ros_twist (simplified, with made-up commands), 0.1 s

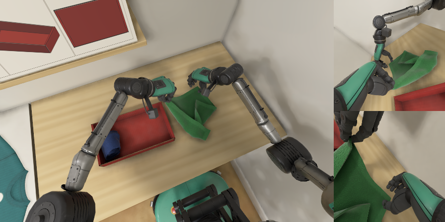R 601 -167 41, 0 0 -100, 93 37 -1, 33, tips 15 23 124, 21 71 125, 4 70 126, -13 72 122, -28 73 110. L 560 -8 113, 1 -10 -100, -17 98 -10, 0, tips 13 -41 124, 22 -46 124, 5 -49 127, -12 -47 122, -28 -49 109. Base. Camera 300 103 676, 35 -14 -93, -38 -93 0

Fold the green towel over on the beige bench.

right_twist: {linear: {x: 0.002, y: -0.015, z: -0.025}, angular: {x: -0.04, y: -0.01, z: -0.22}}
right_gripper: {position: 0.033}
right_thumb: {thumb_x: 0.000, thumb_y: 0.000, thumb_z: 0.000}
right_index: {index_x: 0.000, index_y: 0.000, index_z: 0.000}
right_middle: {middle_x: 0.000, middle_y: 0.000, middle_z: 0.000}
right_ring: {ring_x: 0.000, ring_y: 0.000, ring_z: 0.000}
right_little: {little_x: 0.000, little_y: 0.000, little_z: 0.000}
left_twist: {linear: {x: 0.000, y: 0.000, z: 0.000}, angular: {x: 0.00, y: 0.00, z: 0.00}}
left_gripper: {position: 0.000}
left_thumb: {thumb_x: 0.000, thumb_y: 0.000, thumb_z: 0.000}
left_index: {index_x: 0.000, index_y: 0.000, index_z: 0.000}
left_middle: {middle_x: 0.000, middle_y: 0.000, middle_z: 0.000}
left_ring: {ring_x: 0.000, ring_y: 0.000, ring_z: 0.000}
left_little: {little_x: 0.000, little_y: 0.000, little_z: 0.000}
cmd_vel: {linear: {x: 0.000, y: 0.000}, angular: {z: 0.00}}
